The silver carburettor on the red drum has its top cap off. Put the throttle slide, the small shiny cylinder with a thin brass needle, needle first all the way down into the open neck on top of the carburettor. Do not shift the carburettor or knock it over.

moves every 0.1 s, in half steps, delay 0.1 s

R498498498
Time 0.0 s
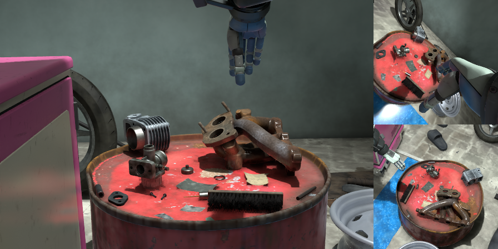C516 R523536452500600500501500600081t513490603i518589604m503590605r489590602l476588586e500392399

Rm500499500
R500496500i498500500m500484499r500491501l500498501
R500496500i496500500m500463488r500464495l502480506
Ri496500500m501452468r502446473l505455497
Ri497500500m502464463r502456456l506448473
Rm502483472l504466460
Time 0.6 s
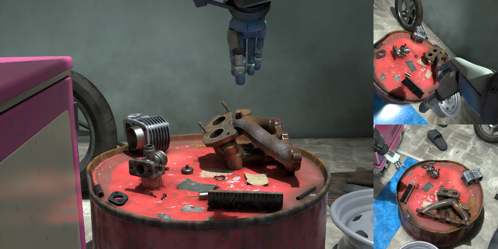C516 R523536452500600500501500600065t513490603i514589604m504545585r490543588l479555589e500392399

Rm501496488
Rm500499494l500500487
Rt500501500m500500496r500500495l500501495
R495512508500498498500t500509501i500492501
R490534521500496498500t500513501i500489501
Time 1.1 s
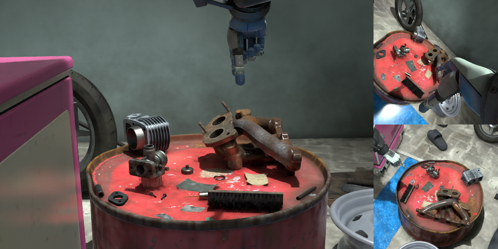C516 R523537452500600500501500600060t513490603i513589604m505537563r491533557l482533551e500392399

R483560537500494498500t500515501i500487501
R480580549500492496500t500513500i500487500
R478590557502490494500t500513500i500487500
R476594556502490494500t500513500i500488500
R478590553500490494500t500506500i500495500
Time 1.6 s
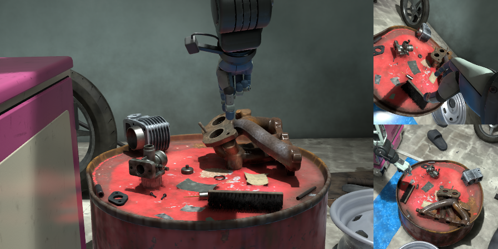C516 R518557464503600500494500600028t513511605i513568605m505537562r491533555l482533550e505407414

R480588551500492494500t501520496i501481496m500500498r500501498l501500499
R483582543500494496500t500502500i500497500m499500500r500501500l501500500
R488572531500496498500t500506499i500492499m500500499
R490558521502496498500t499493502i499506502m500500501r500500501l500500501
R493542514t500496501
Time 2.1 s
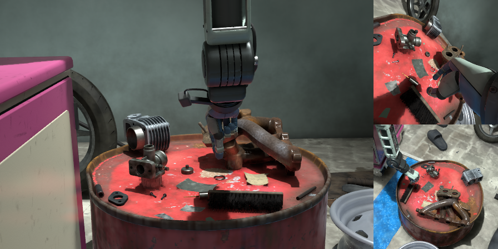C516 R514579476506600501487500599011t513523604i513556604m505536562r491534555l482533550e507428430

R495526508
R498510504t500498500
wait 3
R498498500
hold
R492504499
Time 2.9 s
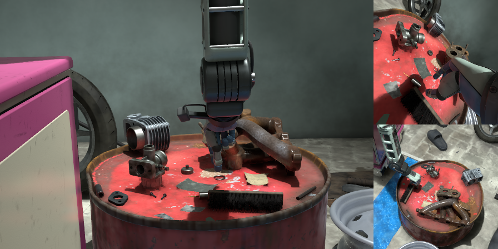C516 R514585477507600501487500599018t513518605i513560606m505536562r491534555l482533550e507435434

R480514501
R470524502
R466528502498500498500
R470532502
R480530501
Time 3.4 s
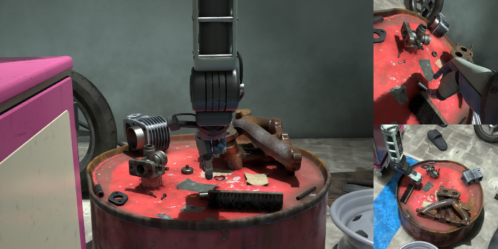C516 R508590478507600501487500599018t513518605i513560606m505537562r491534555l482533550e504439439

R490528499
R496528500
R500524500
R500520500
R502516500
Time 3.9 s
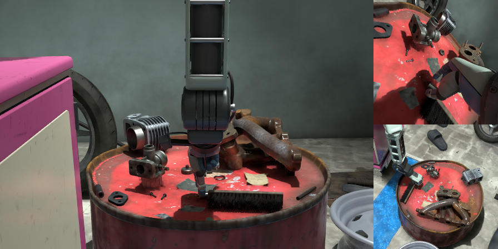C516 R505598478507600500487501599018t513518605i513560606m505537562r491534555l482533550e503447442

R500512500
R500508498
hold
R500498500
hold
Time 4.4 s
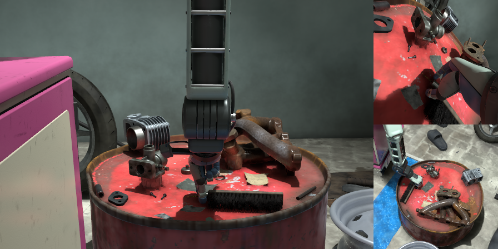C516 R506602478507600501487500599018t513518605i513560606m505537562r491534555l482533550e504451443

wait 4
R498494498
hold
hold
Rt500502500i500498500
Rt500506500i500494500
hold
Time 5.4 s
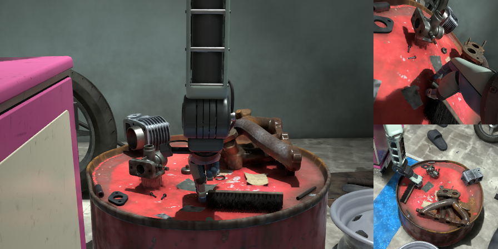C516 R505601478507600500487501599017t513519605i513559606m505536562r491534555l482533550e504450443

Rt500505500i500494500
Rt500504500i501493500
Rt500504500i501493500
Rt500505500i501493500
Rt500502499i500496499
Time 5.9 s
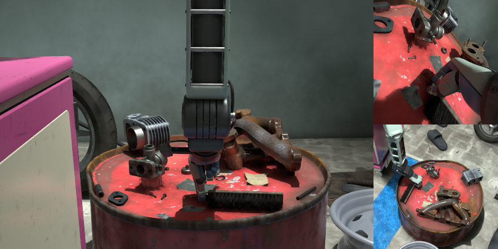C516 R505601478507600501487501599006t513525605i513551606m505537562r491534555l482533550e504450443

Rt500506498i501492497m500500499r500500499l500500499
Rt501511496i502488495m500500497r500500497l500500498
Rt501514496i502488495l501500498
Rm500500497l501500498
Rm500500497r500500498l501500498
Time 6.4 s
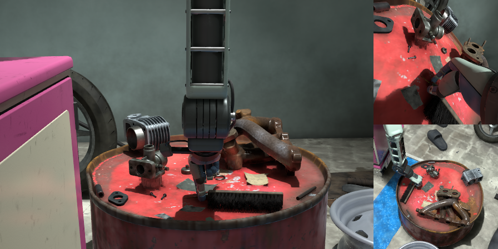C516 R506601478507600500487501599004t513526604i513548605m505537560r492534553l482533548e504450443

Rr500500498
Rm500500497r500500498l500500498
R494496500
R488496501t502514496m500500498r500500498l500500498
R482498501m500500498r500500498
R478498502
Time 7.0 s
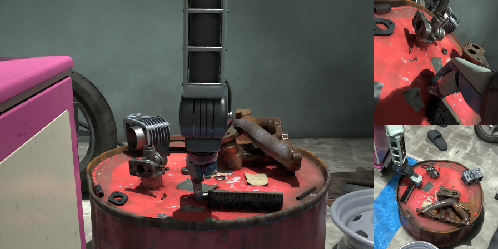C516 R504601478507600500487501599004t513526605i513548605m505537555r492534550l482533545e503450443

R476496502
R478496500i502489496m500501498r500501499l500501499
R486498499
hold
hold
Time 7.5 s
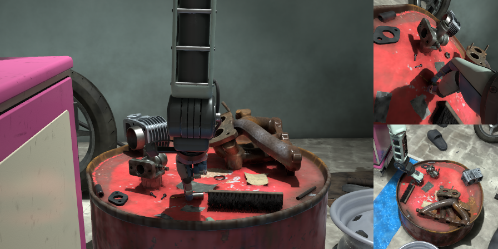C516 R499601478507600501487500599004t513526605i514549605m505538553r492534548l482534544e500450446

Rt502512496r500501499
Rt501506498i501495498
Rt500499500i500501500r500499500
R498496500t500498500i500502500r500499501
Rt500497500i500503500
Rt500496500i499503500
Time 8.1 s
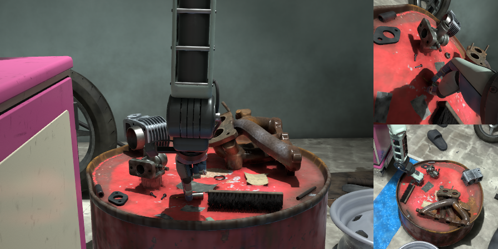C516 R499601478507600500487501599007t513524605i514551605m505538553r492534548l482534543e500450446

R500498500t500493500i499509500m500499502r500500502l500500501
Rt500495500m500500504l501498502
Rm500499507r500501504l500499504
Ri500503500m500499506r500500503
Rm500500505l500500502
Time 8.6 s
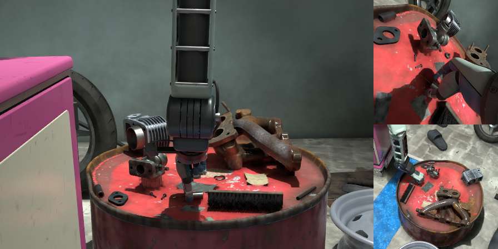C516 R499601479507600500487501599017t513518604i513560605m505537558r492534551l482533546e500450446

Rm500500503r500500502l500500501
Rl500500501
R502496500500500506500r500500502l500500501
R508496501499500516500m500500501l500500501
R514494501496500526500l500500501
R516494501496500530500r500500501l501500502
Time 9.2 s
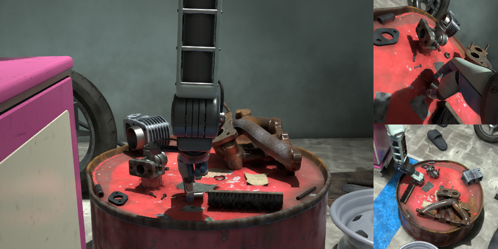C516 R500601479502600500487500599018t513518604i513561605m505536562r492534554l482533548e504450442

R518494501496500532500e575528409
R520498501498500532500
R518500503498500528500
R514502501496500524500
R508500501497500518500e495514512
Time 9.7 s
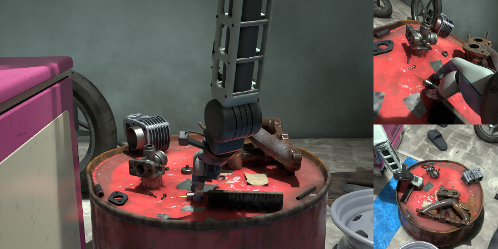C516 R503601479475597497487500599018t513518604i513561605m505537562r492534555l483533550e520457424

R504498498499500510500
R500498498500500504500
hold
hold
Rt500501500i500499500
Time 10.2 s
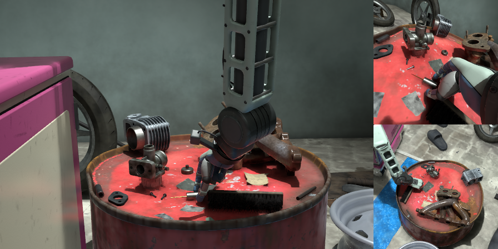C516 R505601479466594495487501599018t513518604i513561605m505537562r492534555l483533550e519459425

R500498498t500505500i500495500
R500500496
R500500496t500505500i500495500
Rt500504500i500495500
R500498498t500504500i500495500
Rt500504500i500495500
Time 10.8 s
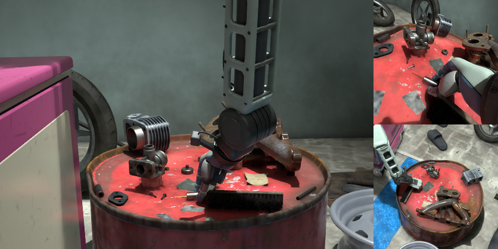C516 R505602479466594495487501599009t513524604i513554606m505537562r492534555l483533550e519459425

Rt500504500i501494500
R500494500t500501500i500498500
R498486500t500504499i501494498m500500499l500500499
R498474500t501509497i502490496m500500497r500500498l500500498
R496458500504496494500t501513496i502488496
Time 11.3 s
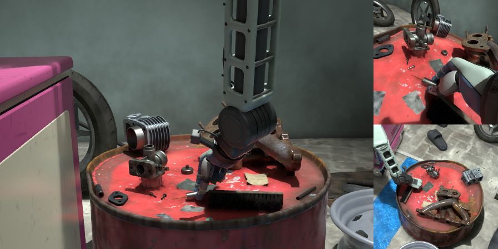C516 R505600479466594495487501599005t513526605i513551606m505537562r492534555l482533550e519458425

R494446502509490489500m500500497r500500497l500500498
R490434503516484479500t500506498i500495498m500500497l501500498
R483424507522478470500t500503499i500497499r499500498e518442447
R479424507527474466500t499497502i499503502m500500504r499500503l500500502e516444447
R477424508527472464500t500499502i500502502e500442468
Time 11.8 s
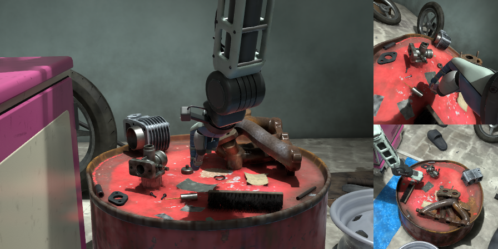C516 R503584480484599505473491596000t513533603i514543603m506537558r492534552l483533547e521445417

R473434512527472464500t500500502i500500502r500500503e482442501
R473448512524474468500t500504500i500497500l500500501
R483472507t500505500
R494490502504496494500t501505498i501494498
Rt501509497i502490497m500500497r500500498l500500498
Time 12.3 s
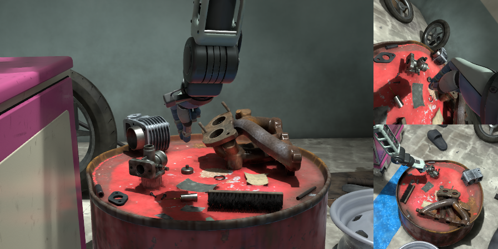C516 R498572483506597522452484586000t512534605i514544606m506537562r492534555l482533550e518432416

R498498500t501505498i501494498
Rr500500497
R500502498498502504500t500503499i500497499r500500499l501500499
R504512494491508509500t500495500i499506501m500500501r500500501l501500501
R509522491487512517500t500486500i499515500m500500502
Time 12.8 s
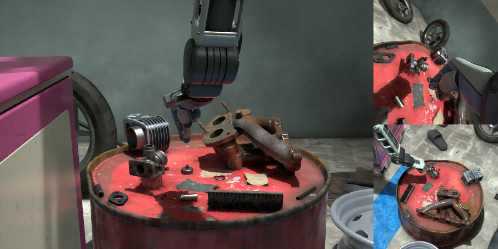C516 R498573483505598520453484587000t513534604i514544606m506537560r492534553l482533548e518433416

R509530489484514521500t500484500i499517500m500500503r500500502
R511532489484516523500t500488500i499513499r500500502l500500501
R509532489482516523500l500500501
R511534487482516523500
R511536487482516523500
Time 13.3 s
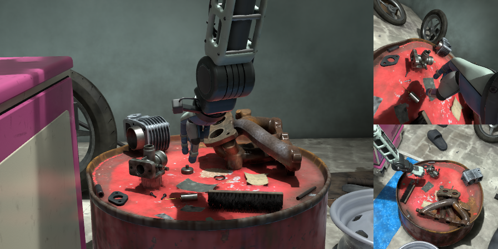C516 R500582480487599506468490594017t513519604i513560605m506537563r492534556l482533550e523441412

R509538489484514523500
R505546490484512521500
R505550492487512515500
R504546496491510511500e497546518
R504540496493506508500e499540512
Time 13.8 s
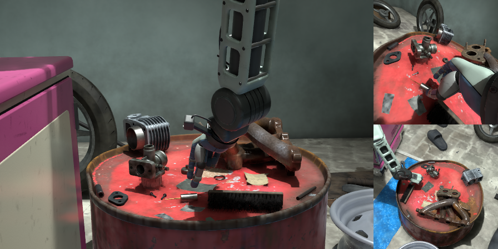C516 R502594477469595495481499598018t513518604i513561605m506537563r492534556l482533550e521451420

R502530498
R500520500
R498516500
R498510500
R500504500
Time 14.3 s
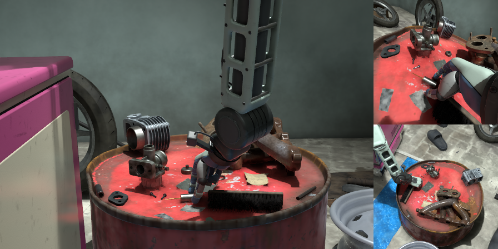C516 R502602477466594494483500599018t513518604i513561605m506537563r492534556l482533550e521459422

hold
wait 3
Rt500505500i500496500
hold
R498498498t500505500i500496500
Rt500504500i500496500
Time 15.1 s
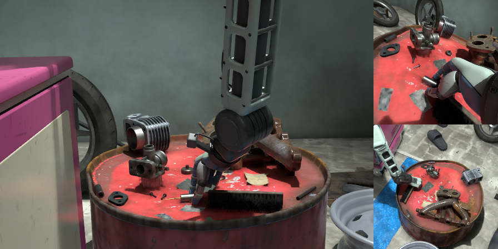C516 R502602477467594494483500599013t513522604i513558605m506537563r492534556l482533550e521460422

Rt500504500i500496500
Rt500504500i500496500
Rt500504500i500496500
Rt500504500i501496500
Rt500501500i500499500
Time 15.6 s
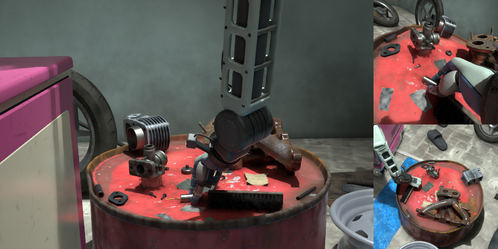C516 R502602477467594494483500599005t513527605i513553605m506537563r492534556l482533550e521460422

Rt500504499i501495499m500500499r500500499
Rt500509497i501491497m500500497r500500498l500500498
Rt501512496i502488496r500500497
Rt501511496m500500497l501500498
Rt501512496i502488496m500500497r500500498l501500498
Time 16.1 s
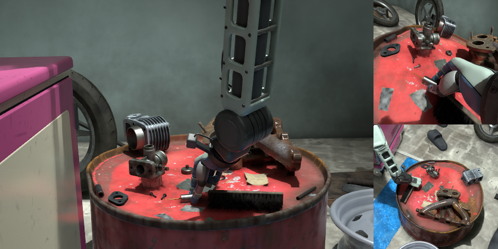C516 R502602477467594494483500599003t513528604i513552605m506537560r492534553l482533548e521460422

Rr500500498
Rm500500497r500500498l500500498
Rr500500498l500500498
R500496500
Rm500500498r500500498l500501498
hold
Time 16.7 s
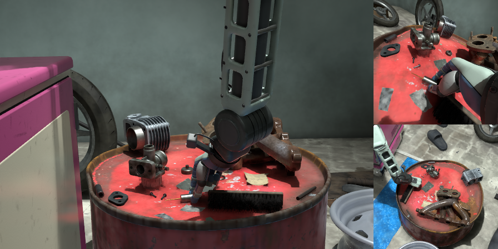C516 R502602477467594494483500599003t513529604i513552605m506537556r492533550l482533545e521460422

R498492500
R498480500t502511496m500501498r500501498l500501499
R498466500502498498500
R496452500507494492500
R492438503513488483500e515452463
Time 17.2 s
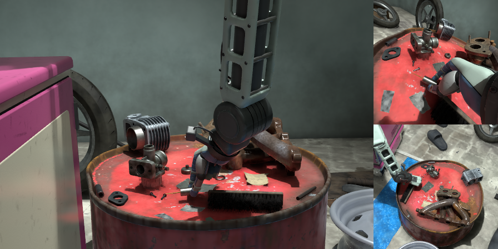C516 R502597477468595495482499598004t513529604i513552605m506538553r492534548l482535543e521456422

R488428505520480475500t501511497r499501499e522450441
R483424507524476470500e525454432
R481424509527474466500e518456439
R477428510529472464500e500450472
R471438514529470464500e477442514
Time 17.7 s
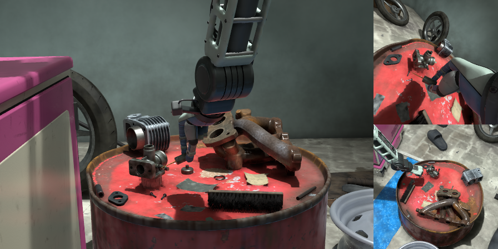C516 R499579479493599511461488591004t513529604i513552605m506538553r491535547l482535543e526443408

R469446518529472464500e461440541
R468448520529472462500e454442549
R466452520527472462500
R466460520527472464500
R466470522529472464500
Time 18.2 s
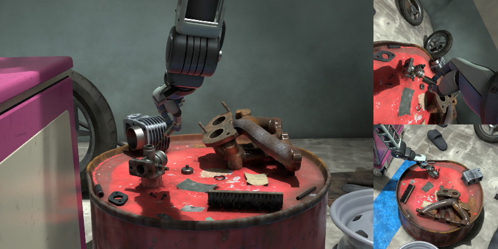C516 R491565485520591537434485573004t513529604i513552605m506538553r491535547l482535543e516428417

R466480522529472464500
R464486521527472464500
R466490522527472464500
R466496522529472464500
R466504522529474464500
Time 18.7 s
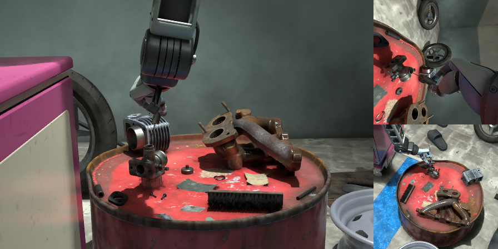C516 R483560492533568565413495550004t513529604i513552605m506538553r491535547l482535543e507426429

R470510520524476468500
R477510516520480475500
R485508509513488483500
R494502504
R496498502502498496500
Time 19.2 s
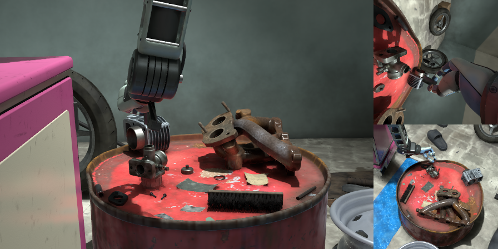C516 R477562497534547582406508534004t513529604i513552605m506538553r491535547l482535543e503433437

R498498500
hold
hold
R500502500
R500508500498500502500
R500512500
